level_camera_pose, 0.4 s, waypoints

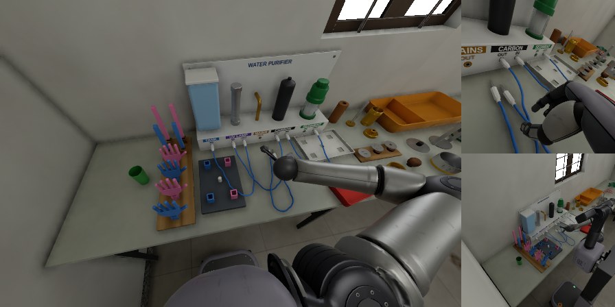R 202 537 357, -19 91 36, 86 -2 51, 11, tips 13 22 104, 13 55 104, 6 36 62, -9 34 55. Base. Head -11 53. Camera 624, 0 80 60, 100 0 0
R550634339481591536586498551011t500500500i500500500m500500500r500500500 B500500500 E500500

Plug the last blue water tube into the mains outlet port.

R549639351498589545600499507014t500498500i500503500r501500501
